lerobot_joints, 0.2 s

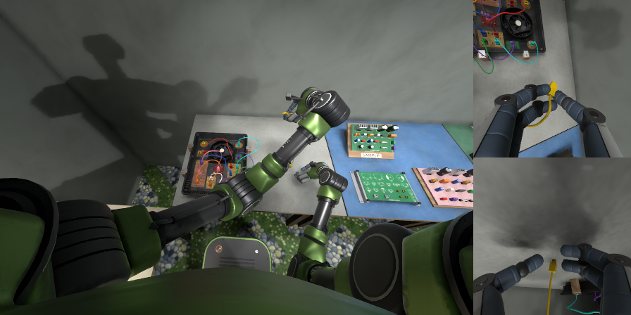R joints 24 -8 110 18 -54 -158, 511 -302 17, 34 42 -84, -79 61 -1, 23, tips 0 -21 130, 12 20 131, -12 20 131. L joints -50 44 84 -49 -81 -161, 616 -177 323, 42 28 -86, 90 -21 37, 0, tips 0 10 147, 12 -11 144, -12 1 139. Torso joints 611. Base. Camera 102 2 802, 52 3 -85, 6 -100 0
{"right_j1.pos": 23.8, "right_j2.pos": -8.4, "right_j3.pos": 109.6, "right_j4.pos": 17.7, "right_j5.pos": -53.7, "right_j6.pos": -158.0, "right_grip.pos": 18, "right_thumb_x.pos": 0.0, "right_thumb_y.pos": -20.7, "right_thumb_z.pos": 129.7, "right_index_x.pos": 11.5, "right_index_y.pos": 19.6, "right_index_z.pos": 130.5, "right_middle_x.pos": -11.5, "right_middle_y.pos": 19.9, "right_middle_z.pos": 130.8, "left_j1.pos": -49.8, "left_j2.pos": 44.1, "left_j3.pos": 83.9, "left_j4.pos": -48.7, "left_j5.pos": -81.1, "left_j6.pos": -161.1, "left_grip.pos": 0, "left_thumb_x.pos": 0.0, "left_thumb_y.pos": 9.6, "left_thumb_z.pos": 146.6, "left_index_x.pos": 11.5, "left_index_y.pos": -11.0, "left_index_z.pos": 143.9, "left_middle_x.pos": -11.5, "left_middle_y.pos": 1.3, "left_middle_z.pos": 138.6, "t1.pos": 611.0, "forward.pos": 0.0, "left.pos": 0.0, "turn_left.pos": 0.0}

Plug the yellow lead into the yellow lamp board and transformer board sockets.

{"right_j1.pos": 22.7, "right_j2.pos": -6.8, "right_j3.pos": 115.0, "right_j4.pos": 10.1, "right_j5.pos": -63.7, "right_j6.pos": -150.2, "right_grip.pos": 19, "right_thumb_x.pos": 0.0, "right_thumb_y.pos": -20.9, "right_thumb_z.pos": 129.7, "right_index_x.pos": 11.5, "right_index_y.pos": 19.7, "right_index_z.pos": 130.5, "right_middle_x.pos": -11.5, "right_middle_y.pos": 20.3, "right_middle_z.pos": 130.9, "left_j1.pos": -49.8, "left_j2.pos": 44.1, "left_j3.pos": 83.9, "left_j4.pos": -48.6, "left_j5.pos": -81.1, "left_j6.pos": -161.1, "left_grip.pos": 0, "left_thumb_x.pos": 0.0, "left_thumb_y.pos": -11.2, "left_thumb_z.pos": 136.5, "left_index_x.pos": 11.5, "left_index_y.pos": 13.1, "left_index_z.pos": 130.8, "left_middle_x.pos": -11.5, "left_middle_y.pos": 4.9, "left_middle_z.pos": 135.9, "t1.pos": 611.1, "forward.pos": 0.0, "left.pos": 0.1, "turn_left.pos": 0.0}
